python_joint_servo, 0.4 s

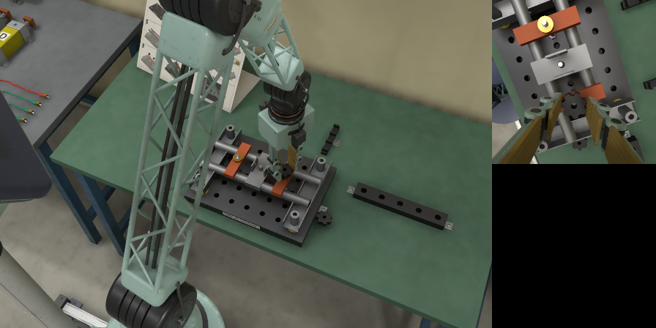R joints 27 24 132 0 24 110, 510 -240 148, 0 0 -100, 69 -73 0, 44. Torso joints 92. Base. Camera -335 -282 1368, 57 10 -82, 12 -99 -4
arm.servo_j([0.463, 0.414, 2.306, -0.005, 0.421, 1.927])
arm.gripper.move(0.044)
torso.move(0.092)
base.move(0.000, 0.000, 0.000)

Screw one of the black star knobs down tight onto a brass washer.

arm.servo_j([0.465, 0.415, 2.304, -0.004, 0.423, 2.593])
arm.gripper.move(0.033)
